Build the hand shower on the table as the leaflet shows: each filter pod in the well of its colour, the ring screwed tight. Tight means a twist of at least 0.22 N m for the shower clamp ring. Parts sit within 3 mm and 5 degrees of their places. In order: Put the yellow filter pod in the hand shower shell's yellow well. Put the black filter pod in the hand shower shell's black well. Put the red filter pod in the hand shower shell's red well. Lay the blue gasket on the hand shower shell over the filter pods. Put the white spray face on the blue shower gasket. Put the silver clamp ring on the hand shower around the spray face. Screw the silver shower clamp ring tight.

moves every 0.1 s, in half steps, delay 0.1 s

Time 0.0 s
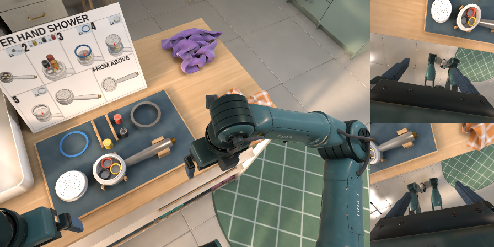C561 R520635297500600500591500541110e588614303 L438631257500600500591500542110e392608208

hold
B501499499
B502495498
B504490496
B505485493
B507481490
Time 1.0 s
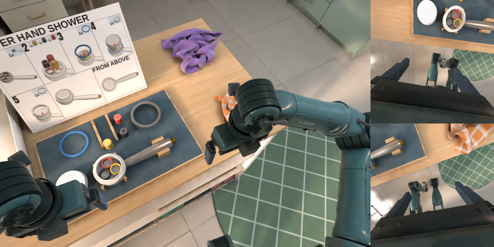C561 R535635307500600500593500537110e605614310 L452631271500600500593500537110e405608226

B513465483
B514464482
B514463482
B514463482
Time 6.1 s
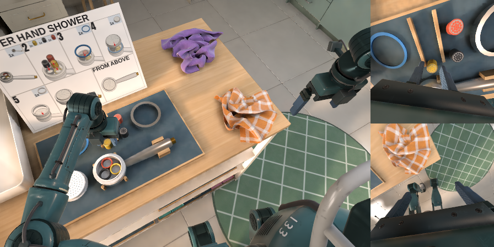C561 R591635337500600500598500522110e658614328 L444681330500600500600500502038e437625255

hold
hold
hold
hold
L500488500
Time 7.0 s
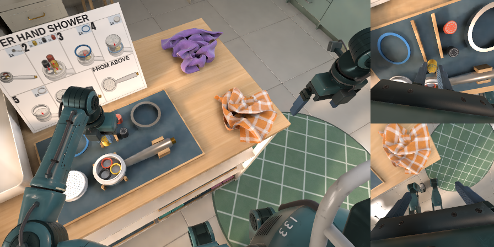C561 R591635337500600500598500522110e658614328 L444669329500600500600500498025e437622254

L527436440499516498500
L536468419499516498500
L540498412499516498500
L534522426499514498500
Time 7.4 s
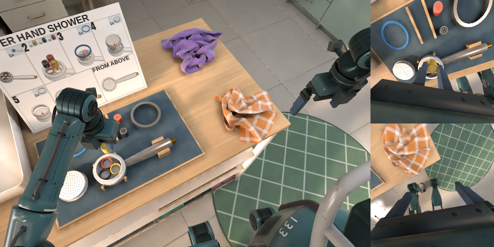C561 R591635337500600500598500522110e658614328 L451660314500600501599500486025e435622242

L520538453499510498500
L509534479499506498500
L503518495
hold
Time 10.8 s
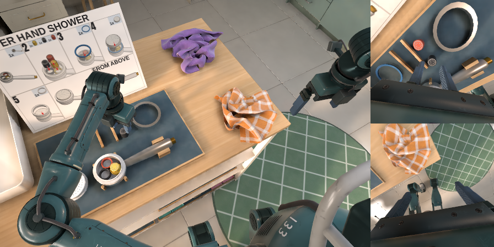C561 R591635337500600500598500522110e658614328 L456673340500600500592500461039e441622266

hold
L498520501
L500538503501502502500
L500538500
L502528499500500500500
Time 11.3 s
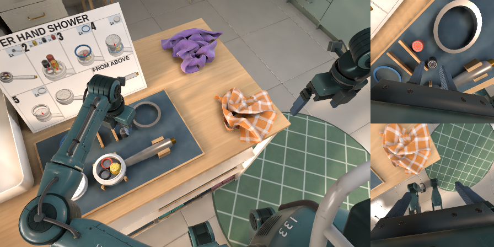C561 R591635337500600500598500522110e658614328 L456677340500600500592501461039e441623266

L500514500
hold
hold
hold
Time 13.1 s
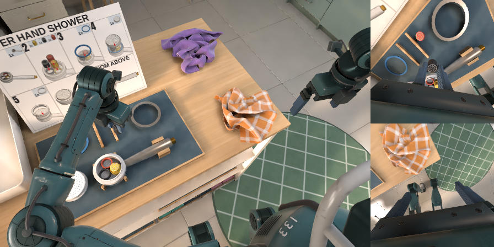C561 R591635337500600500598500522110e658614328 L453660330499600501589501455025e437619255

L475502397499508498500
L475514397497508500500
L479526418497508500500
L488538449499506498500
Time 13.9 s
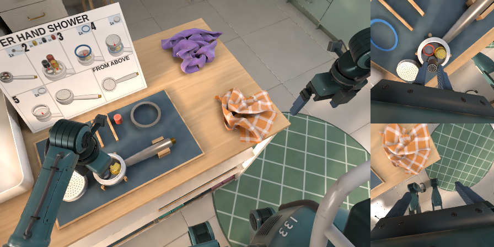C561 R591635337500600500598500522110e658614328 L447666303500600500586500448025e434624230

hold
L501514502
L501526502
L500524500
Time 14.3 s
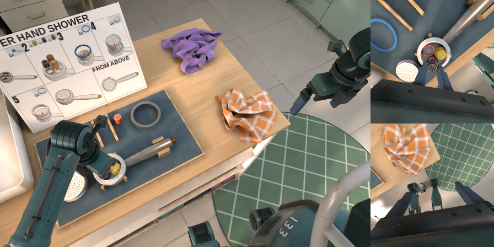C561 R591635337500600500598500522110e658614328 L447669303500600500586500448025e434624230

L500516500
L500516500
L500520500
L500514500
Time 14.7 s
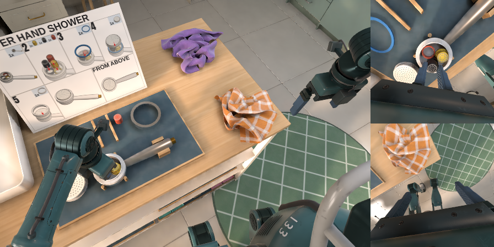C561 R591635337500600500598500522110e658614328 L447673303500600500586500448025e434625230

hold
hold
L500502500500500500514
L500502500500500500510
hold
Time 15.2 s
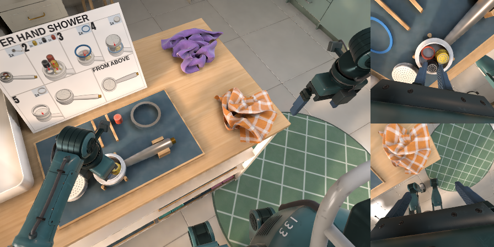C561 R591635337500600500598500522110e658614328 L447673303500600500586500448027e434625230

hold
hold
hold
L500480500500500500504
L500462506500498500500
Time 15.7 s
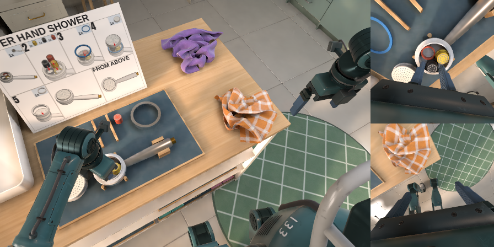C561 R591635337500600500598500522110e658614328 L447672303500600500586500448035e434624230

L502454533500486500500
L504456560500474500500
L505472580500468500500e505480580
L506488590500466500500
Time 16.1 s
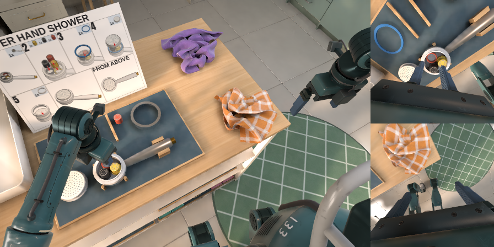C561 R591635337500600500598500522110e658614328 L447664315500600500593500463039e435622242

L506496595500466500500
L507500597500466500500
L506502595501466502500
L506504595501468502500
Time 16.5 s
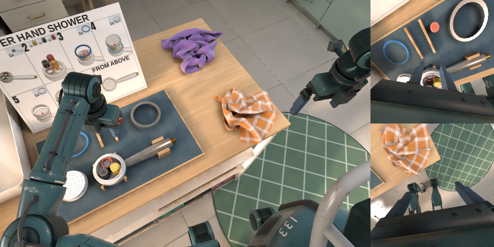C561 R591635337500600500598500522110e658614328 L449663336500600499599500488039e440619262

L506518590501468502500
L504534578501468502500e538504568
L501542550500474500500e526506539
L500540521503482500500
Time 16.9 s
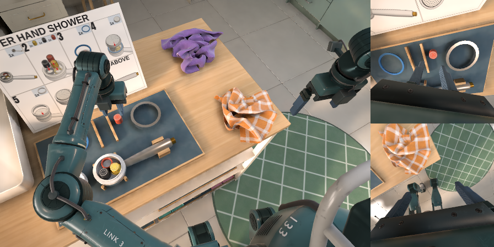C561 R591635337500600500598500522110e658614328 L450669352500600499599500511039e447620277

L498526507
L498510501500498500500
hold
hold
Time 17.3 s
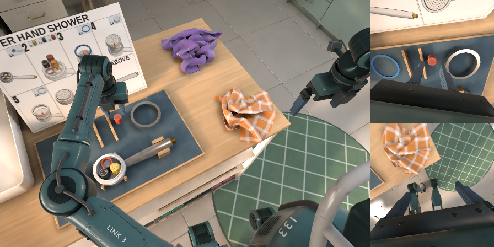C561 R591635337500600500598500522110e658614328 L449672353500600499599500515039e447621278

L498520501
L497540503501500502500
L498542501
L500530500
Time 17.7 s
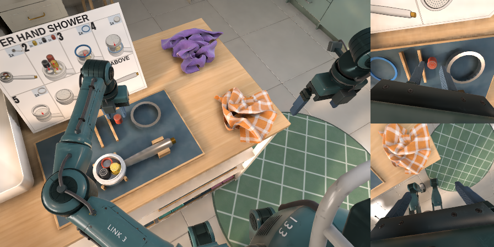C561 R591635337500600500598500522110e658614328 L449679353499600500599501515039e447624278

L500516500
hold
hold
hold
L500498500500500500481
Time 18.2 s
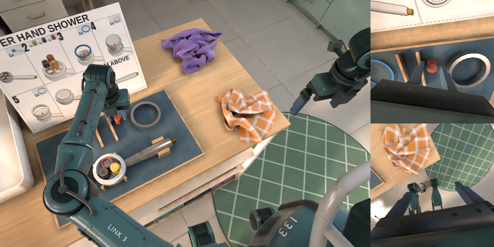C561 R591635337500600500598500522110e658614328 L449681353499600500599501515039e447625278

hold
L500500500
hold
hold
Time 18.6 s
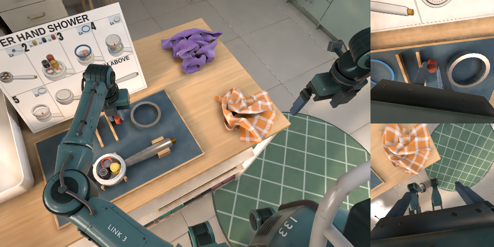C561 R591635337500600500598500522110e658614328 L449681353499600500599501515025e447624278

hold
L500490500
L500472500
L500448497500496500500
L500424494500490500500
L499418477500486500500e493462485
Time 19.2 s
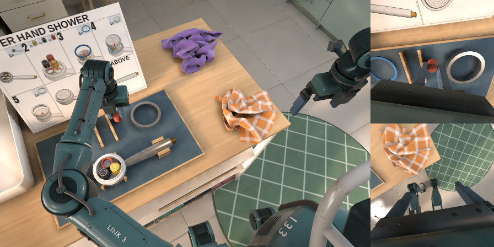C561 R591635337500600500598500522110e658614328 L449675353499600500599501516025e447622278

L497430450499484498500
L495452427499484498500
L494478413500484500500
L494496405500484500500
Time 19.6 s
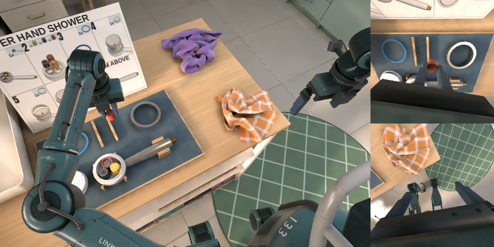C561 R591635337500600500598500522110e658614328 L449660343499600500596501527025e443617269

L494502402499482498500
L496506406499482498500
L495516409499484498500
L495528427497486500500
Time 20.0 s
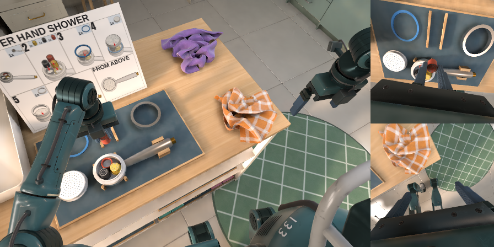C561 R591635337500600500598500522110e658614328 L448659322499600501592500540025e436620249

L496536459497488500500
L498532483
L500516494500498500500
hold
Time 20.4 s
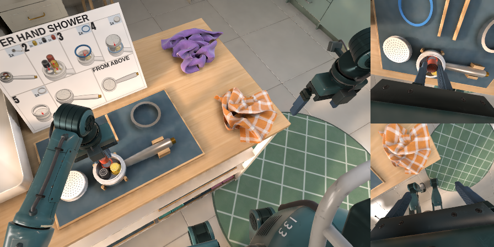C561 R591635337500600500598500522110e658614328 L447666312499600499588501547025e434623239

hold
hold
L500514500
L500526500
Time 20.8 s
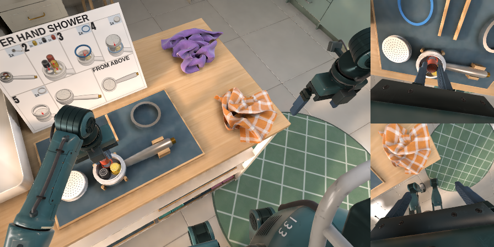C561 R591635337500600500598500522110e658614328 L447667312499600500588501547025e434623239

L498524501
L500516500
L500516500
L500518500
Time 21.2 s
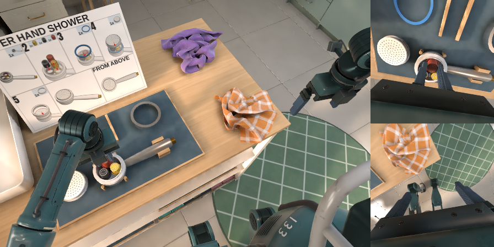C561 R591635337500600500598500522110e658614328 L447671312499600500588501547025e434624238

L500514500
hold
hold
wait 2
L500500500500500500515
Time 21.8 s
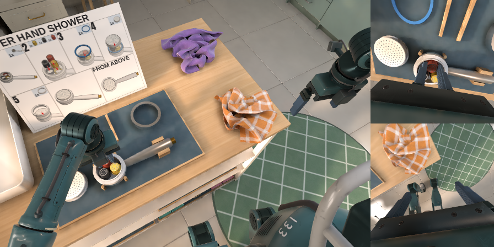C561 R591635337500600500598500522110e658614328 L447673312499600500588501547025e434624238

L500500500500500500510
hold
hold
hold
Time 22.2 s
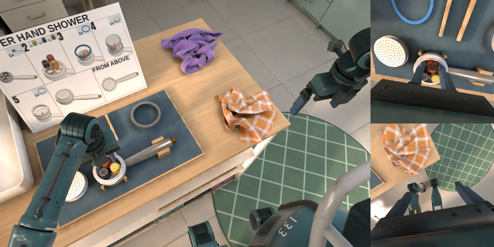C561 R591635337500600500598500522110e658614328 L447673312499600500588501547035e434624238

hold
L500482500500500500540
L495464504500500500540e501488504
L475454517500498500540e502482514
L450456530502496499540
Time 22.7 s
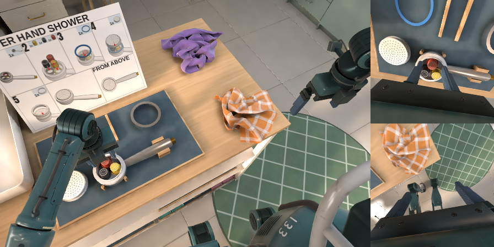C561 R591635337500600500598500522110e658614328 L446668312499600500588501547051e434623238

L432472540500496497540
L423490548500496500538
L420500551500496500500
L420508548500496500500
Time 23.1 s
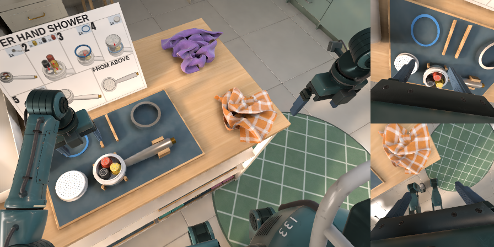C561 R591635337500600500598500522110e658614328 L428663323501600500586499551091e436620249

L427526544501496502500
L440544538501496502500
L463550521
L484544509500498503500
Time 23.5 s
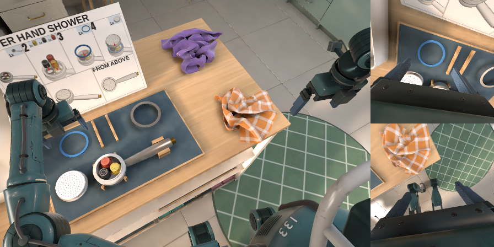C561 R591635337500600500598500522110e658614328 L416671330501600500585499553102e438622259

L497526503
hold
L500502500
hold
L500502500
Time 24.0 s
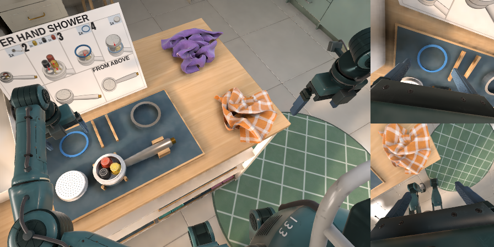C561 R591635337500600500598500522110e658614328 L415674331500600500585500553102e438623259

L498514501
L498530501
L498542501
Re500500500 L500544503e500506500
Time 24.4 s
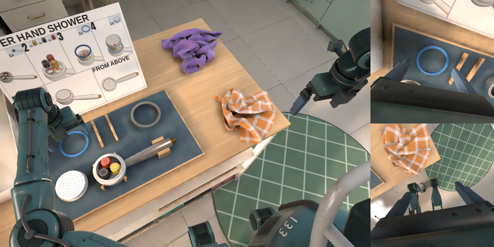C561 R591635337500600500598500522110e658614328 L415680331500600500585500553102e438625260

L501534502
L500520500
L499510498
L499504498
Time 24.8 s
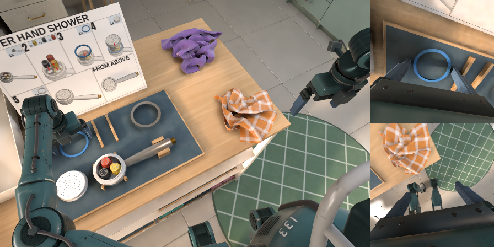C561 R591635337500600500598500522110e658614328 L415685331500600500585500553102e438626260

hold
hold
L500500500500500500483
hold
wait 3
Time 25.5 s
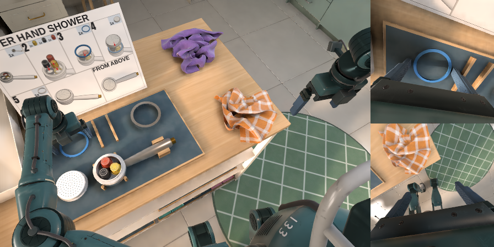C561 R591635337500600500598500522110e658614328 L415686331500600500585500553098e438626260

hold
hold
hold
L500490500
L500472500
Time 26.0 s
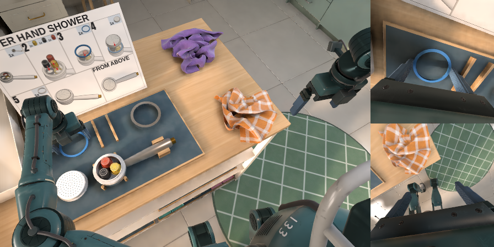C561 R591635337500600500598500522110e658614328 L415685331500600500585500553091e438626260

L502446499
L506424498500498500500
L518418487500496500500
L539428472
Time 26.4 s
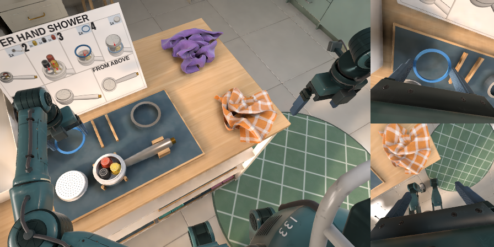C561 R591635337500600500598500522110e658614328 L416672331500600500584500554091e438621258

L558452457498496501500
L572478449
L578494446499498498500
L579500445499496498500
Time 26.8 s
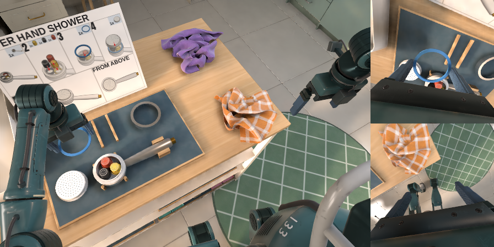C561 R591635337500600500598500522110e658614328 L429663321499600500583501556091e435621246

L579508445499496498500
L578518446
L561528458500498497500
L536536474500496497500
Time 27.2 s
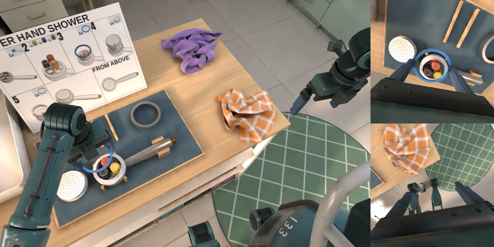C561 R591635337500600500598500522110e658614328 L444665311498600500582501558091e434623237

L515532490
L506516498
hold
hold
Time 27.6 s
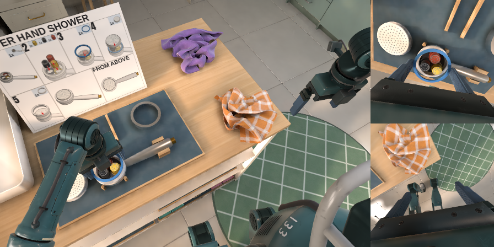C561 R591635337500600500598500522110e658614328 L449670307500600500581500559091e434624234

hold
L498514501
L498524501
L498520501
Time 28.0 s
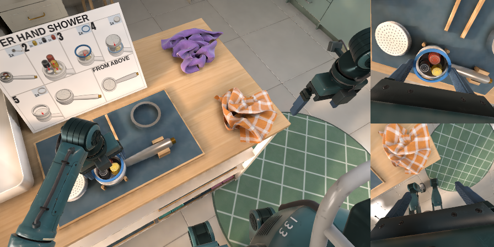C561 R591635337500600500598500522110e658614328 L449673308500600500581500559091e434624234

L500512500
L500510500
L500510500
hold
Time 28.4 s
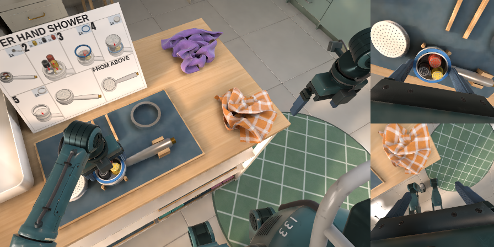C561 R591635337500600500598500522110e658614328 L449675308500600500581500559091e434625234

hold
L500502500499500498514
L500502500499500498509
hold
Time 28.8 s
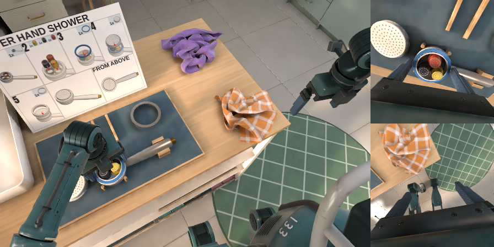C561 R591635337500600500598500522110e658614328 L449675308500600500581500559100e434625234

hold
hold
hold
L500478500500500500497
L495456497500498500500
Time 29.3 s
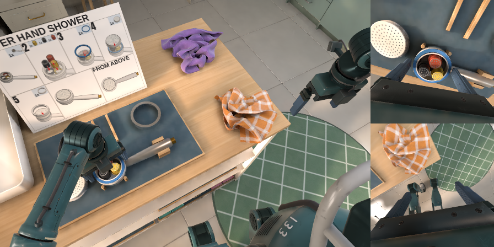C561 R591635337500600500598500522110e658614328 L449674308501600500581500559097e434625234

L471446488500496500500
L442448476500492500500
L419468467500490500500
L409492465500490500500
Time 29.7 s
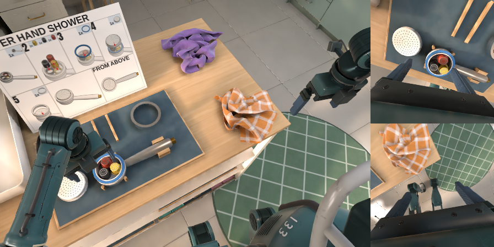C561 R591635337500600500598500522110e658614328 L440664304500600500578500563097e434624231

L412520465500490500500
L424540470498490501500
L452548481498492501500
L479546491501494502500
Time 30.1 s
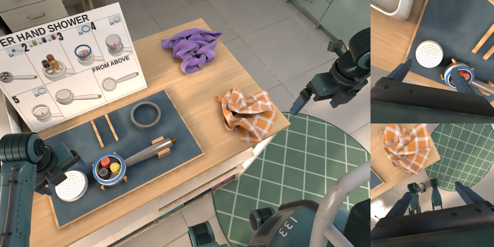C561 R591635337500600500598500522110e658614328 L422671297501600500573500569097e435625224

L493528498501496502500
hold
L501500502
hold
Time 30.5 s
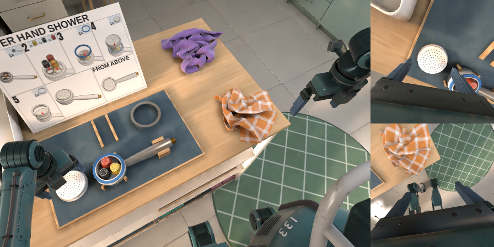C561 R591635337500600500598500522110e658614328 L421674296500600500571500570097e435625223

L500502500
L498512501
L500526503498500501500
L500534503
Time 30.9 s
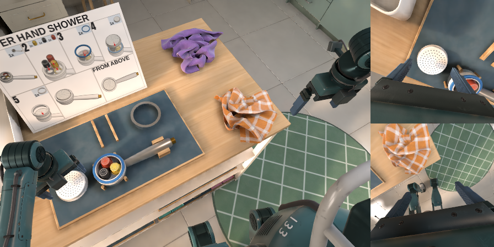C561 R591635337500600500598500522110e658614328 L421676297500600500572500570097e435625223

L500536503498500501500
L498530501
L500520500
L500508500
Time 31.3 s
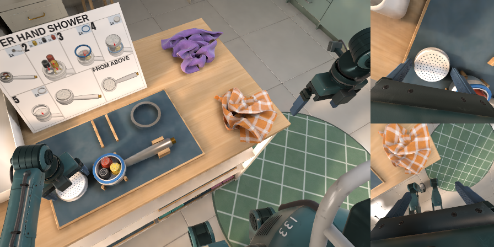C561 R591635337500600500598500522110e658614328 L421683297499600499572501570097e435626224

hold
hold
L499500498500500500481
hold
L500500500
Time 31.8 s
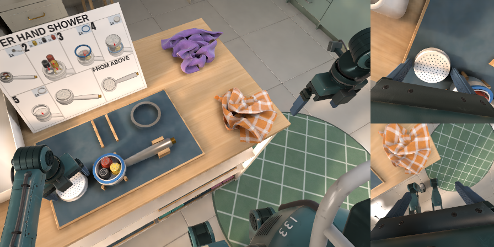C561 R591635337500600500598500522110e658614328 L421684297499600499572501570088e435626223

hold
hold
hold
L500490500
L500472500
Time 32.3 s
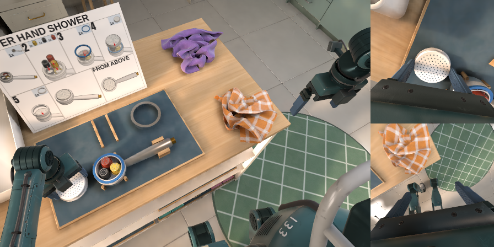C561 R591635337500600500598500522110e658614328 L421684297499600499572501570084e435626223

L503448500
L506424500
L518416506
L541424514
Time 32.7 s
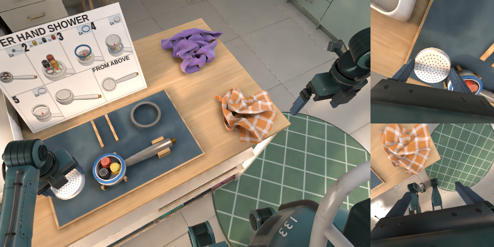C561 R591635337500600500598500522110e658614328 L421673297499600499572501570084e435625224

L565448523
L581474530
L586498532
L586514532
